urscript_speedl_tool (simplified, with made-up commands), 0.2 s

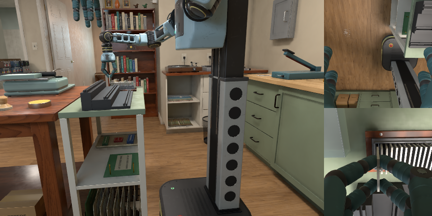R -318 108 1293, 1 100 1, 99 -1 10, 0, tips 19 -6 130, 19 7 131, -19 7 130, -19 -6 130. L -215 -109 676, 0 100 0, -10 0 99, 112, tips 19 66 131, 19 -66 131, -19 -66 131, -19 66 131. Base. Camera 1005, -1 24 97, 100 2 0

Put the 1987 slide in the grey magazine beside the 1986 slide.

right: speedl(in_tool([0.001, 0.003, 0.068, 0.00, 0.00, 0.00]), a=5)
right: rq_move(255)
right: set_thumb([0.000, 0.000, 0.000])
right: set_index([0.000, 0.000, 0.000])
right: set_middle([0.000, 0.000, 0.000])
right: set_ring([0.000, 0.000, 0.000])
left: speedl(in_tool([0.000, 0.000, 0.000, 0.00, 0.00, 0.00]), a=5)
left: rq_move(0)
left: set_thumb([0.000, 0.000, 0.000])
left: set_index([0.000, 0.000, 0.000])
left: set_middle([0.000, 0.000, 0.000])
left: set_ring([0.000, 0.000, 0.000])
set_base([0.000, 0.000, 0.00])
